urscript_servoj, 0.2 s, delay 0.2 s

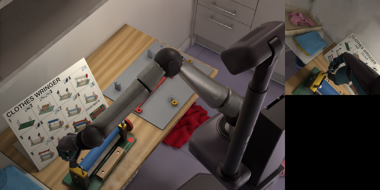R joints -42 51 44 77 -78 55 81, 361 567 192, 2 -3 -100, 88 48 0, 8, tips 16 34 124, 24 57 125, 7 57 125, -10 43 56, -22 41 51. Torso joints 710. Base. Camera -411 837 1534, 49 -39 -78, -62 -78 0
servoj([-0.7334, 0.8983, 0.7701, 1.3427, -1.3556, 0.9682, 1.4163])
rq_move(234)
set_thumb([0.016, 0.034, 0.124])
set_index([0.024, 0.057, 0.125])
set_middle([0.007, 0.057, 0.125])
set_ring([-0.010, 0.043, 0.056])
set_little([-0.022, 0.041, 0.051])
set_torso([0.710])
set_base([0.000, 0.000, 0.0000])

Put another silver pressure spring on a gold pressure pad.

servoj([-0.7395, 0.9114, 0.7560, 1.3501, -1.3704, 0.9531, 1.4369])
rq_move(255)
set_thumb([0.016, 0.046, 0.120])
set_index([0.023, 0.052, 0.123])
set_middle([0.006, 0.050, 0.121])
set_little([-0.021, 0.041, 0.051])
